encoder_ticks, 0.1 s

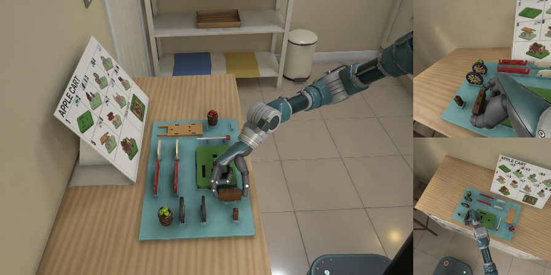R joints 25 36 -39 102 50 -44 50, 551 -14 43, -3 70 -72, 100 4 -1, 40, tips 16 8 125, 15 82 125, 6 43 74, -10 40 66, -22 39 60. Torso joints 749. Base. Camera 596 551 750, 1 -74 -67, -100 0 -2
2336,2454,1601,3212,2617,1542,2620,40,16,8,125,15,82,125,6,43,74,-10,40,66,-22,39,60,749,0,0,2048

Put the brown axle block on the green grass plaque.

2336,2454,1601,3212,2617,1541,2620,38,16,10,125,15,83,125,6,43,74,-10,40,66,-21,38,59,749,0,0,2048
